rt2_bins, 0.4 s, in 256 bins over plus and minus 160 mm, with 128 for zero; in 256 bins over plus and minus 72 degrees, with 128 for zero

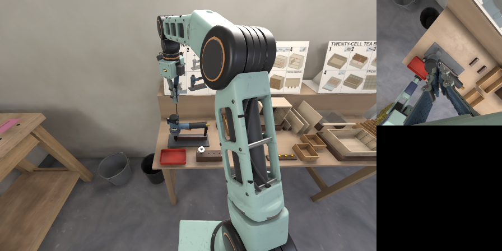R 557 209 1112, -1 -1 -100, 86 -51 0, 3. Base. Camera 2 136 1472, 72 1 -70, 2 -100 0

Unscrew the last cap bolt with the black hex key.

0 128 128 122 128 128 128 255 128 128 128
